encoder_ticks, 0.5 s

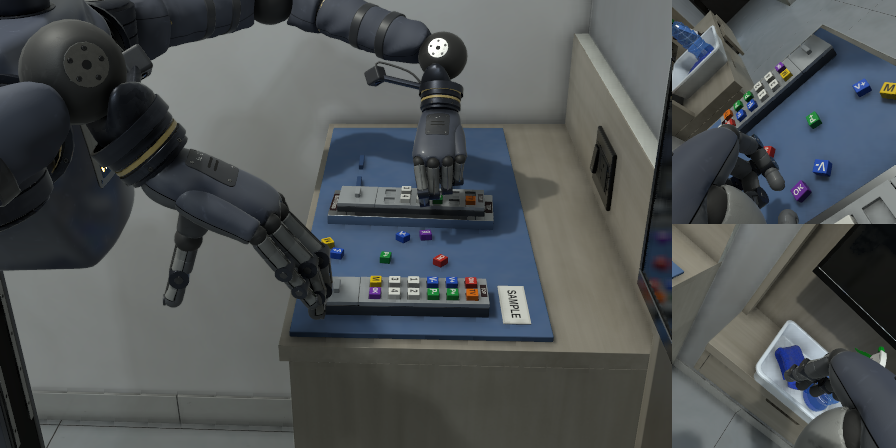R joints 102 104 -63 144 -85 87 -139, 318 -347 261, 0 0 -100, 100 0 0, 96, tips 15 -12 123, 21 106 124, 4 106 125, -13 107 122, -28 104 102. L joints 89 52 -101 84 129 -65 -79, 525 219 56, 0 -3 -100, 15 99 -3, 8, tips 18 -31 107, 18 -64 107, 7 -43 73, -10 -41 64, -21 -39 58. Torso joints 612. Base. Camera 403 -959 643, -1 89 -47, 100 0 -3
3207,3232,1327,3683,1084,3033,465,96,15,-12,123,21,106,124,4,106,125,-13,107,122,-28,104,102,3055,2635,895,3005,3519,1305,1145,8,18,-31,107,18,-64,107,7,-43,73,-10,-41,64,-21,-39,58,612,0,0,2048

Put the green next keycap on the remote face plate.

3206,3232,1326,3683,1082,3031,465,96,15,-12,123,21,106,124,4,106,125,-13,107,122,-28,104,102,3061,2608,856,3179,3454,1434,1283,12,18,-28,106,18,-65,108,7,-44,74,-10,-41,66,-21,-39,59,612,0,0,2048
